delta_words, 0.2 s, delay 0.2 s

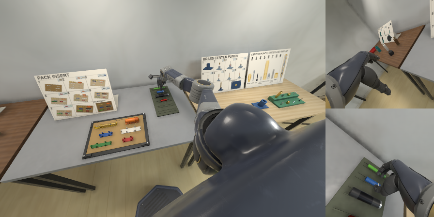R -19 567 746, 0 100 0, -25 0 97, 31, tips 15 24 124, 24 70 126, 6 70 125, -10 40 66, -21 39 59. L -616 372 -8, -35 93 14, 86 37 -35, 96, tips 15 12 123, 21 -106 124, 4 -106 125, -13 -107 122, -28 -104 102. Base. Head -40 48. Camera 626, 0 74 67, 100 0 0

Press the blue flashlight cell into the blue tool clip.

R right 1 down 33 near 2 open 1t500500500i500500500m500500500r500500500l501500499 L right 0 tipaway 0 B500500500
